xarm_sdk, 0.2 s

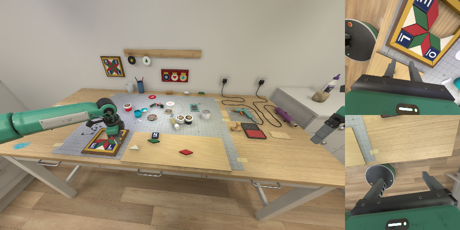R 408 -525 262, 0 0 -100, 0 -100 0, 110. L 551 307 68, 0 1 -100, 97 23 0, 37. Base. Camera 141 2 559, 79 3 -61, 3 -100 0
right.set_servo_cartesian([408.4, -525.2, 262.3, 179.8, 0.2, 0.0])
right.set_gripper_position(850)
left.set_servo_cartesian([551.4, 307.1, 68.1, 179.8, -0.3, 103.4])
left.set_gripper_position(282)
base.move(0.0, 0.0, 0.0)

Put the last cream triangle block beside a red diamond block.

left.set_servo_cartesian([542.7, 253.2, 55.6, 179.9, 0.2, 92.9])
base.move(-0.1, 0.1, 0.0)
